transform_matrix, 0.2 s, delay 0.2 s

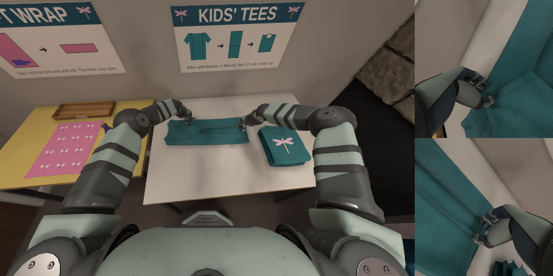R 629 -207 29, -9 1 -100, 100 2 -9, 25, tips 12 21 104, 18 58 105, 3 58 105, -11 59 102. L 679 115 29, -10 3 -99, -97 23 11, 24, tips 13 -21 104, 18 -58 105, 3 -58 105, -10 -58 102. Base. Head 0 56. Camera 127 -1 677, 55 0 -83, 0 -100 0
right matrix: -0.016 0.996 -0.091 0.629 1.000 0.017 0.008 -0.207 0.010 -0.091 -0.996 0.029; gripper: 0.025; thumb: 0.012 0.021 0.104; index: 0.018 0.058 0.105; middle: 0.003 0.058 0.105; ring: -0.011 0.059 0.102
left matrix: -0.235 -0.967 -0.102 0.679 -0.972 0.233 0.029 0.115 -0.004 0.106 -0.994 0.029; gripper: 0.024; thumb: 0.013 -0.021 0.104; index: 0.018 -0.058 0.105; middle: 0.003 -0.058 0.105; ring: -0.010 -0.058 0.102
base: 0.000 0.000 0.000
head: 0.000 0.979

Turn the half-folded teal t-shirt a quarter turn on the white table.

right matrix: -0.017 0.999 -0.047 0.635 1.000 0.017 0.009 -0.207 0.010 -0.047 -0.999 0.045; gripper: 0.035; thumb: 0.013 0.016 0.104; index: 0.018 0.063 0.105; middle: 0.003 0.063 0.105; ring: -0.011 0.064 0.102
left matrix: -0.236 -0.970 -0.057 0.685 -0.972 0.235 0.019 0.114 -0.005 0.060 -0.998 0.045; gripper: 0.035; thumb: 0.013 -0.015 0.104; index: 0.018 -0.063 0.105; middle: 0.003 -0.063 0.105; ring: -0.010 -0.063 0.102
